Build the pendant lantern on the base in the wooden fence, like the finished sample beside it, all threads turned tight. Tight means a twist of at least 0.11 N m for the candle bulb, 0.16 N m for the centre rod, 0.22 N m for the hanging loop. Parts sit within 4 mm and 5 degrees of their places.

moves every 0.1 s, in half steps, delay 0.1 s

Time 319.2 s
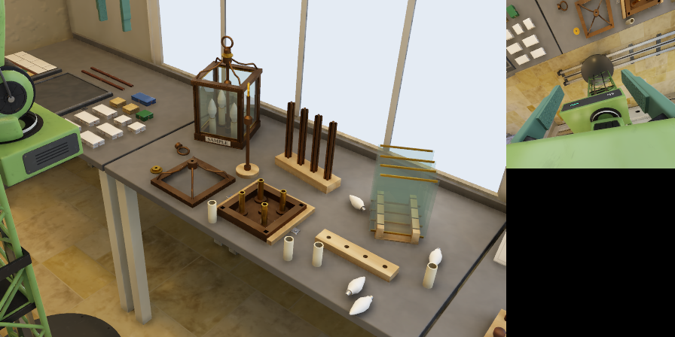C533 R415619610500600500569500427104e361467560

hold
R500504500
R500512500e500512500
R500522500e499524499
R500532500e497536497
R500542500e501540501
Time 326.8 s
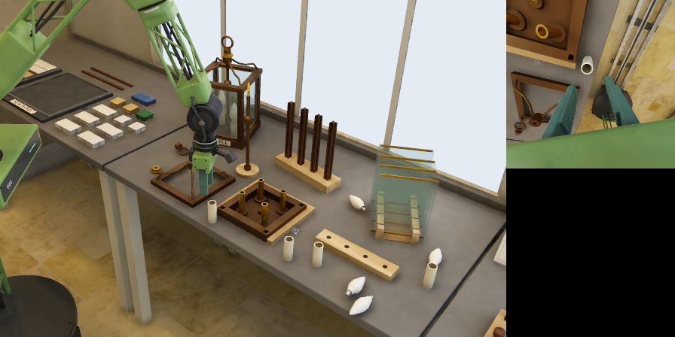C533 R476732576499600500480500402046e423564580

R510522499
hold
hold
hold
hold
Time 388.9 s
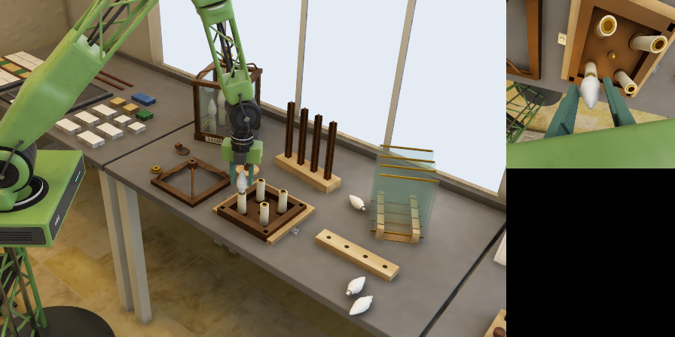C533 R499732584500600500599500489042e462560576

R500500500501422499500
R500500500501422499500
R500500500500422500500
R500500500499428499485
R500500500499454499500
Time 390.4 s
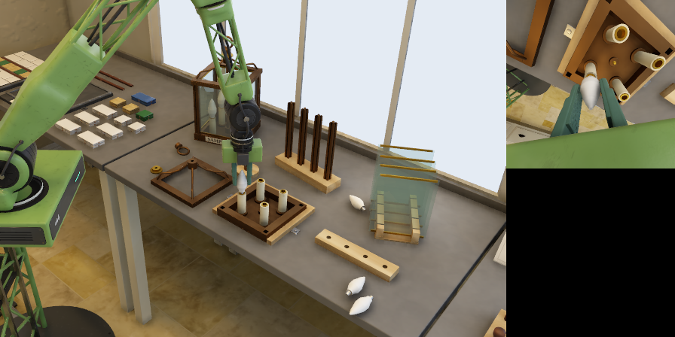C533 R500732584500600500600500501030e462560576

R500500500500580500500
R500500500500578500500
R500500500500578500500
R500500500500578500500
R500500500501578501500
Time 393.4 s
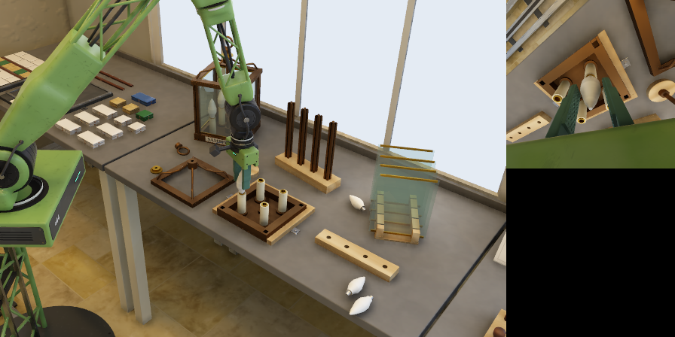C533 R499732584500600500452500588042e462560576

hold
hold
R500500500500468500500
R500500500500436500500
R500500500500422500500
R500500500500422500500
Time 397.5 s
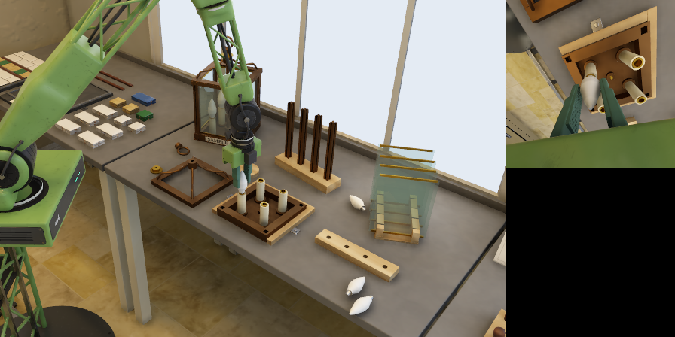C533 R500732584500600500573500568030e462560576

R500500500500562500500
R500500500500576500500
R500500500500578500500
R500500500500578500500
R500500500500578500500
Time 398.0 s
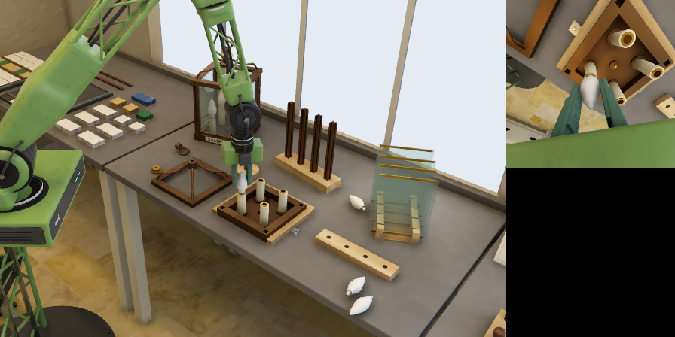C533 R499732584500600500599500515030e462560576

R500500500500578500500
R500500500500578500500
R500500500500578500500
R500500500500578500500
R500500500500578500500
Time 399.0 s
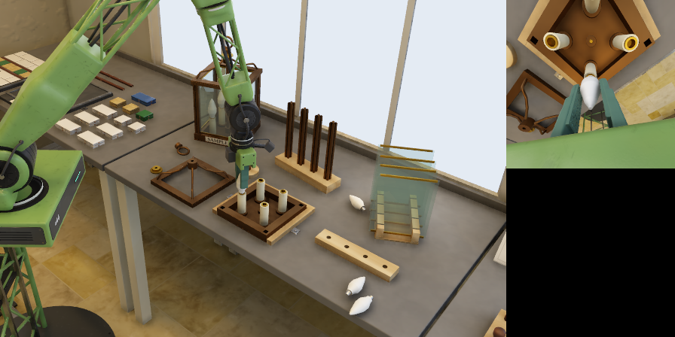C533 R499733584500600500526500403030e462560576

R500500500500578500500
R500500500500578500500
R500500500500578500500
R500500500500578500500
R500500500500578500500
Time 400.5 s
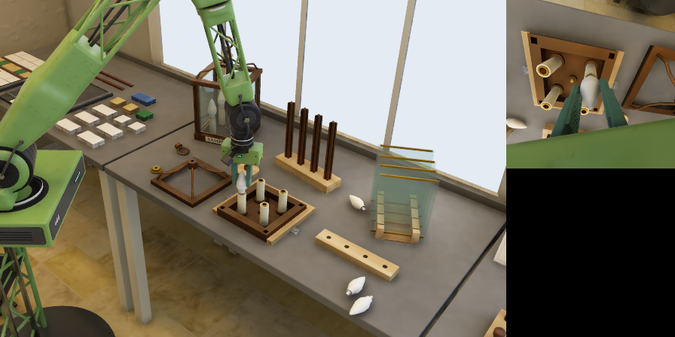C533 R500733584500600500406500535030e462560576

R500500500500578500500
R500500500501578499500
R500500500501574499511
R500500500500546500500
R500500500500516500500
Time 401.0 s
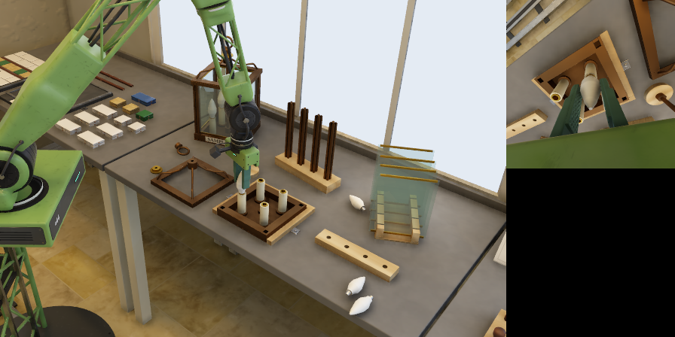C533 R500733584500600500450500586036e462560576

hold
hold
hold
R500500500500468500500
R500500500500436500500
R500500500500422500500
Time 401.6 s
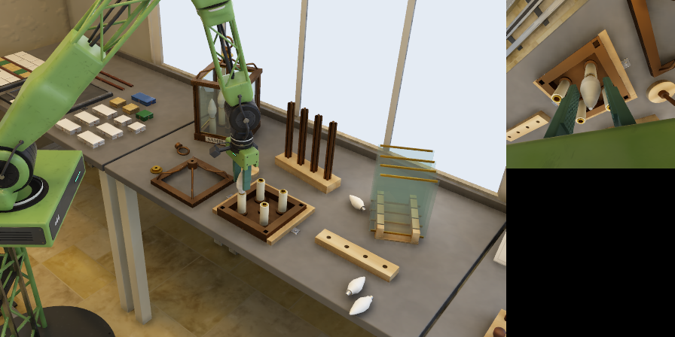C533 R500733584500600500444500583042e462560576

R500500500500420500500
R500500500500422500500
R500500500500422500500
R500500500500422500500
R500500500500422500500
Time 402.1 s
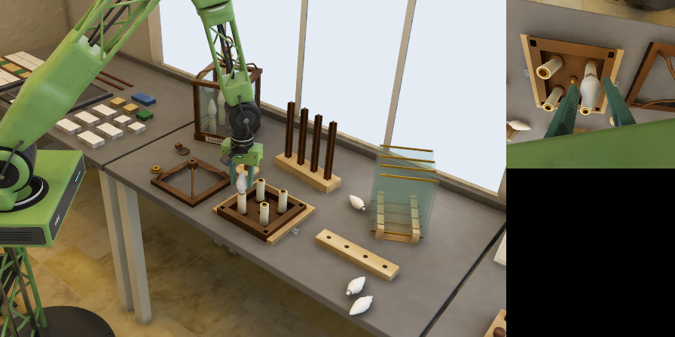C533 R500733584500600500403500525042e462560576

R500500500500422500500
R500500500500422500500
R500500500500422500500
R500500500500422500500
R500500500499422499500
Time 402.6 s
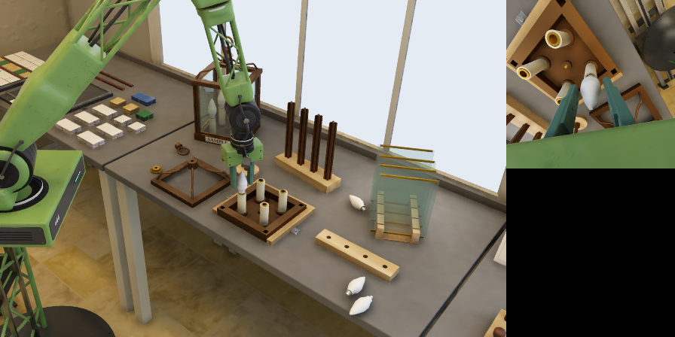C533 R500733584500600500411500454042e463560576

R500500500499422499500
R499500501500422500500
R500500500500422500500
R500500500500422500500
R500500500500422500500
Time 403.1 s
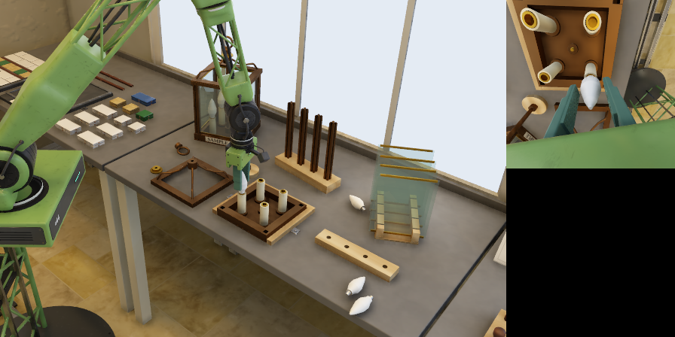C533 R499733584500600500464500407042e462560576

R500500500500422500500
R500500500500422500500
R500500500500422500500
R500500500500422500500
R500500500500422500500
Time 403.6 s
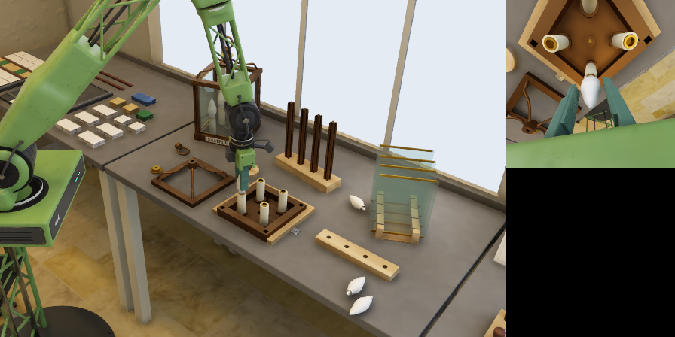C533 R499733584500600500535500407042e462560576

R500500500500422500500
R500500500499420499500
R500500500499420499500
R500500500500422500500
R500500500500424500500
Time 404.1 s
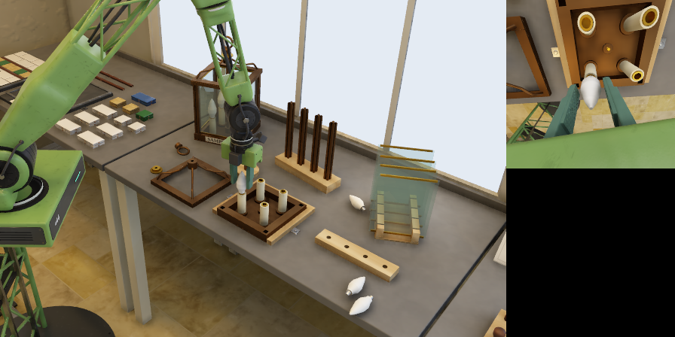C533 R499733584500600500589500455042e462560576

R500500500500422500500
R500500500500422500500
R500500500500422500500
R500500500500422500500
R500500500499422499500
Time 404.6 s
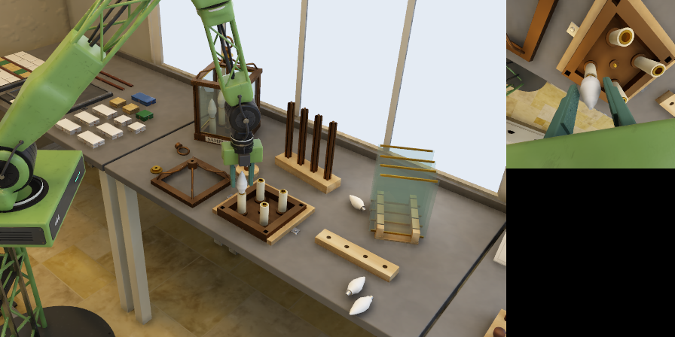C533 R500733584500600501597500525042e462560576

R500500500499426499485
R500500500500454500500
R500500500500484500500
hold
hold
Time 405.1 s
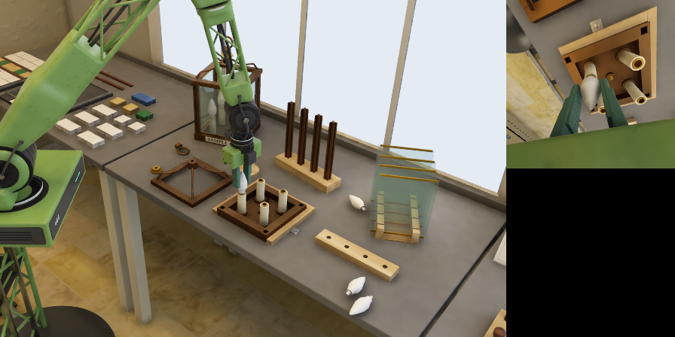C533 R499733584500600500573500569031e462560576

hold
R500500500500506500495
R500500500500532500500
R500500500500562500500
R500500500500576500500
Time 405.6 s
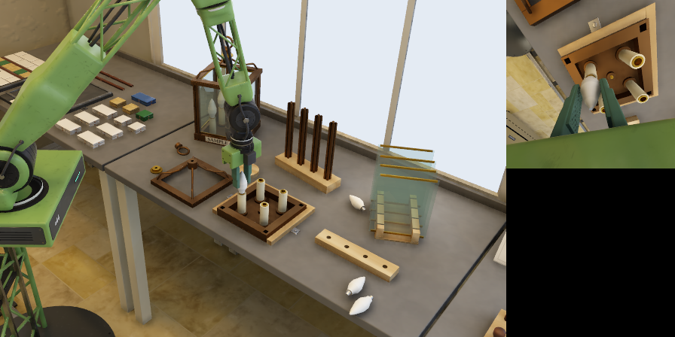C533 R499733584500600500579500561030e462560576

R500500500500578500500
R500500500501578501500
R500500500501578501500
R500500500500578500500
R499500499500578500500
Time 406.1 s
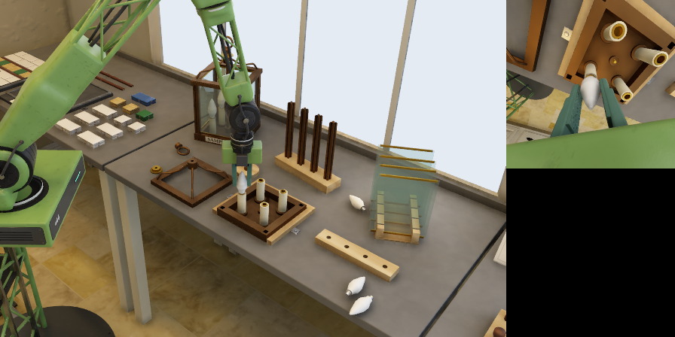C533 R500733585500600500600500494030e462560576

R499500499500580500500
R499500499499578501500
R499500499501578501500
R499500499500578500500
R499500499500578500500
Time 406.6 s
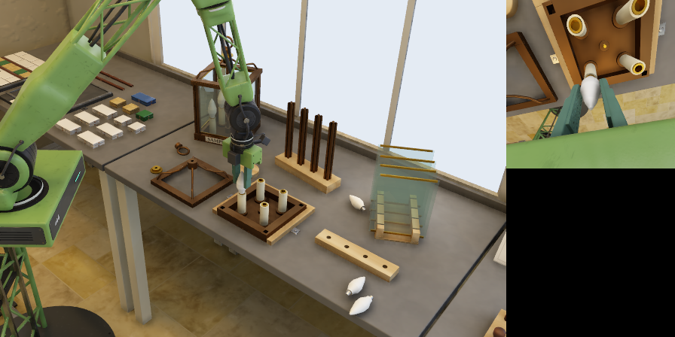C533 R500733584500600500570500429030e462560576

R497500500501578501500
R497500500501578501500
R497500500501578501500
R497500500501578501500
R499500501501578501500
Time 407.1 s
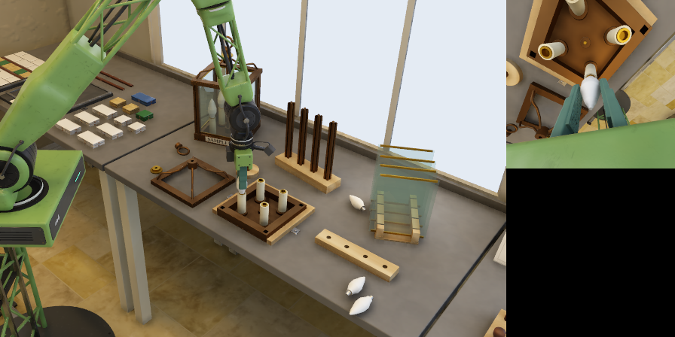C533 R500733584501600500505500400030e463560576

R499500501501578501500
R499500501501578501500
R499500501501578501500
R499500501501578501500
R499500501501578499500
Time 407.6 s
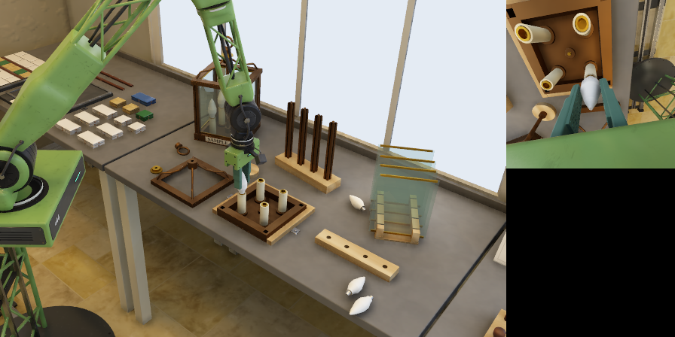C533 R500733584500600500437500422030e463560576

R499500501501578499500
R499500501500578500500
R499500501500580500500
R499500501501580499500
R499500501501578499500
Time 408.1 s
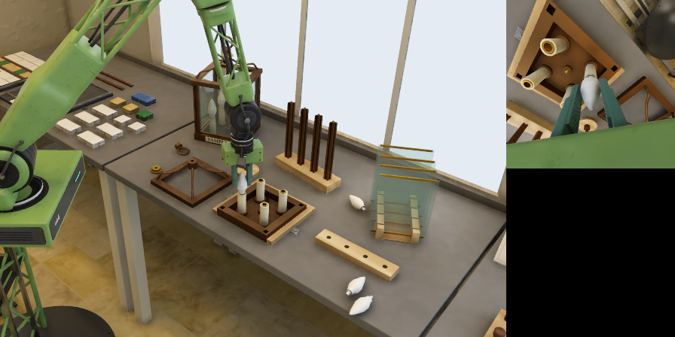C533 R500733584500600499401500484030e463560576

R500500503501578499500
R500500503500580500500
R500500500500582500500
R499500499500582500500
R499500499500582500500
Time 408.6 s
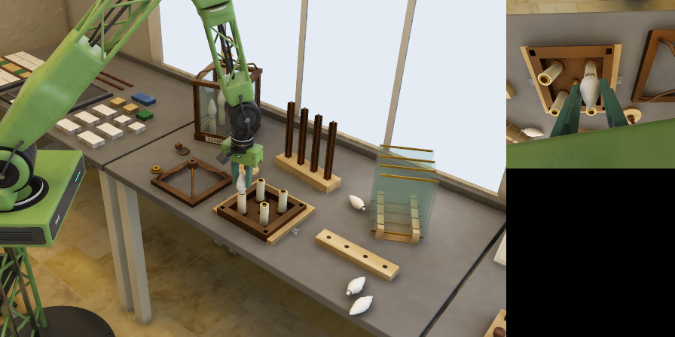C533 R500733585500600500415500553031e463560576

R499500499501576501500
R499500499500548500500
R500500500500520500500
hold
hold
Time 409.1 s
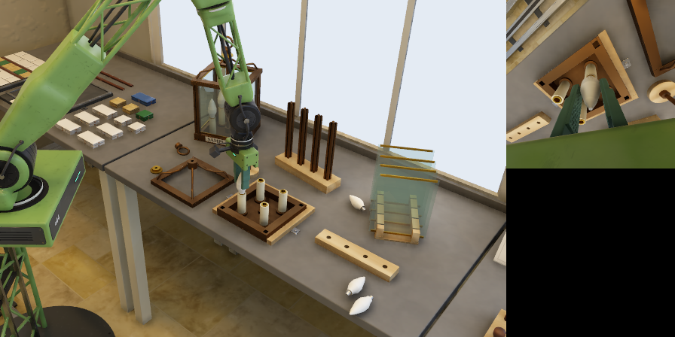C533 R499733584500600500451500587031e463560576

R500500500500502500512
hold
hold
hold
hold
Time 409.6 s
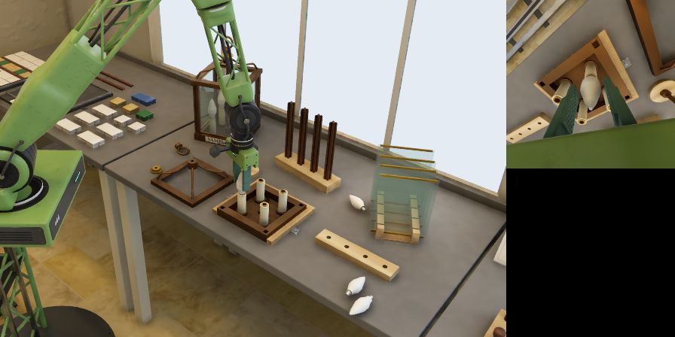C533 R499733584500600500452500588043e463560576

hold
R500480500
R500456500500500500506
R500436500500498497500
R507428496501494496500
R522426482500478497500
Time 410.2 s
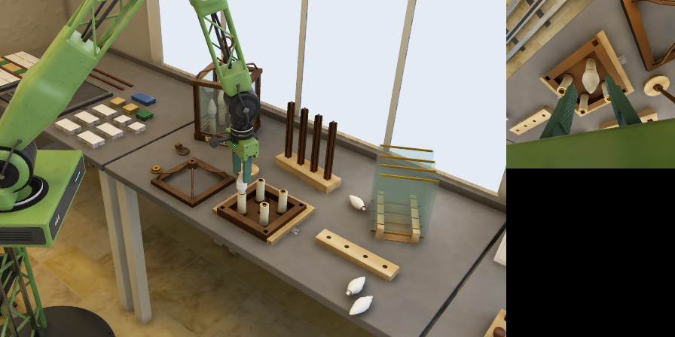C533 R500723584501600500451501587049e456555575

R540432464497460497500
R556452449494444503500
R565470438491432508500
R571484432491428511500
R571490429491428514500
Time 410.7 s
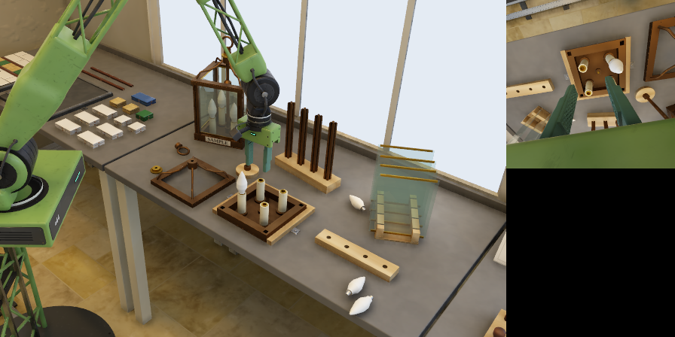C533 R513710572499600496417501556049e450549566

R569496428493428515500
R571500429494426517500
R571500429494426520500
R571500429495428521500
R572500428497430523500
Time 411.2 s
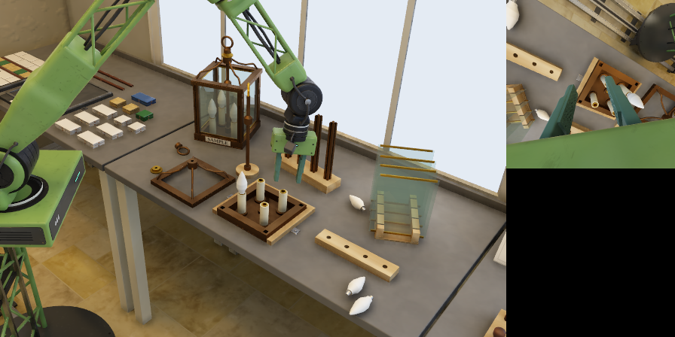C533 R531708553488598487401487491049e462557558

R572500428497430523500
R571504429498430524500
R568510432501430527500
R565516432502430531500
R564524433502432534500
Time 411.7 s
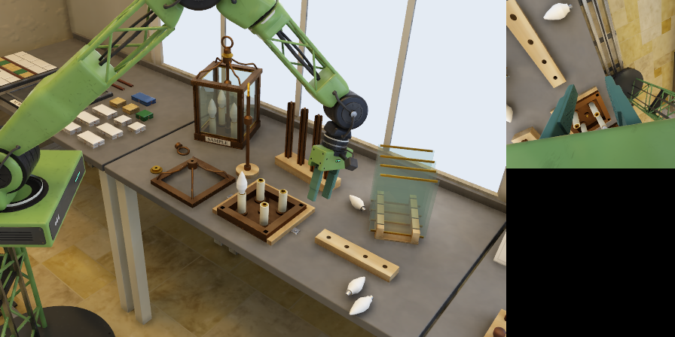C533 R550709533477594476432467435049e476571550

R561532436504434535500
R558538439506436538500
R555548442509438541500
R553556443511438543500
R552560444512440544500
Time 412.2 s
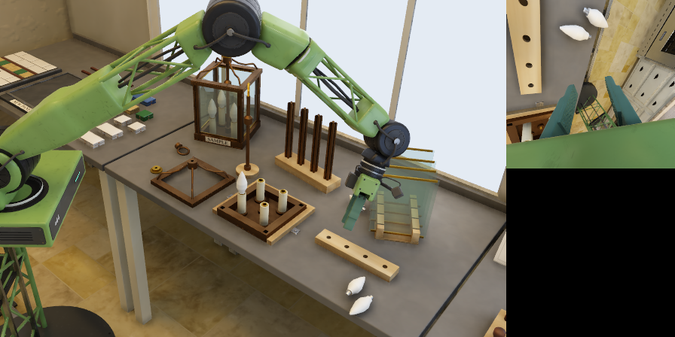C533 R566720517463586464495460409049e494594544

R551562446512444544500
R549568444515446544500
R545570443516450546500
R536568443516456543500
R525566448515466538500
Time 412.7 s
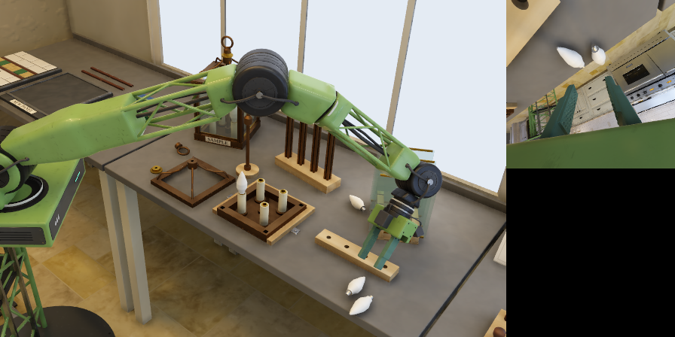C533 R579737501450573454552484416049e510627539

R508550459509478527500
R495538472507490516500
R492516486503496506500
hold
R500500503
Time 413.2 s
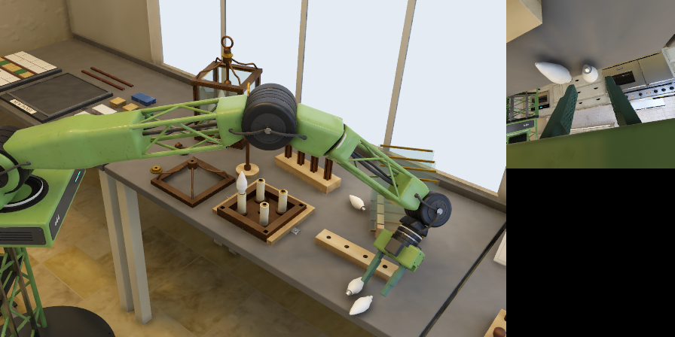C533 R580747493444567452565500424049e516646534

hold
hold
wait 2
R500490500
R500480500
R500474500
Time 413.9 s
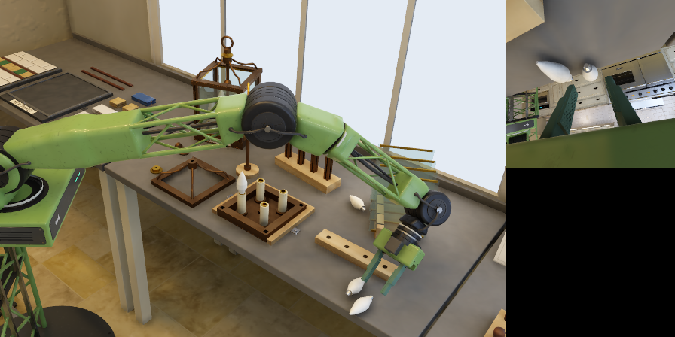C533 R580745493444567452565500424049e515646534

R500480500
R500488500
hold
hold
hold
B497503496
